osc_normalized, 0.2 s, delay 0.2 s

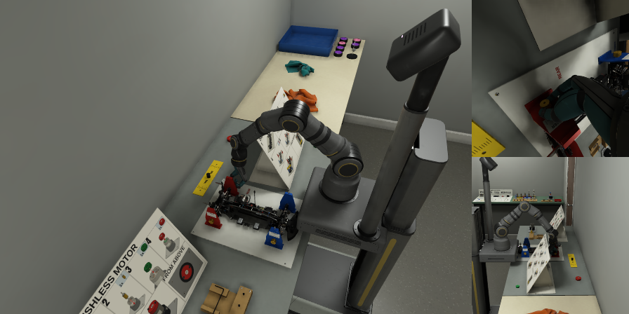R 495 63 48, 55 42 -72, -80 0 -61, 7, tips 13 26 105, 12 55 105, 5 36 62. Base. Camera 68 870 1066, 32 -66 -68, -92 -39 -6

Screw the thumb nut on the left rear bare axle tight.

[-0.004, 0.001, 0.007, 0.004, 0.097, 0.001, 1.00, 0.000, 0.014, -0.008, 0.001, -0.008, -0.005, 0.000, 0.000, -0.011, 0.000, 0.000, 0.000]
